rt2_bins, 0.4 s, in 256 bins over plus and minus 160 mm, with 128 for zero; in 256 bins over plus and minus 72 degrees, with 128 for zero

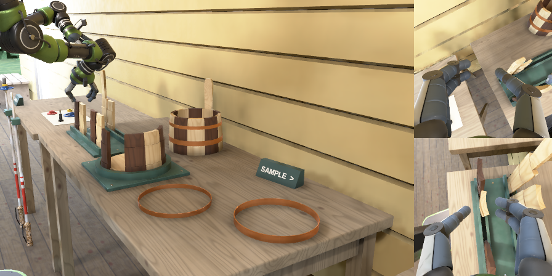R 505 23 173, 20 53 -82, 96 -29 5, 44, tips 0 -31 145, 12 30 147, -12 30 146. L 672 184 330, 61 -37 -70, -67 -71 -21, 43, tips 0 31 146, 12 -30 147, -12 -30 147. Base. Camera -347 -1508 481, 69 67 -27, 70 -72 0

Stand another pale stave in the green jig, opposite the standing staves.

0 128 128 127 128 128 128 165 128 128 128 128 128 128 128 128 128 128 128 128 128 128 128 167 128 128 128 128 128 128 128 128 128 128 128 128
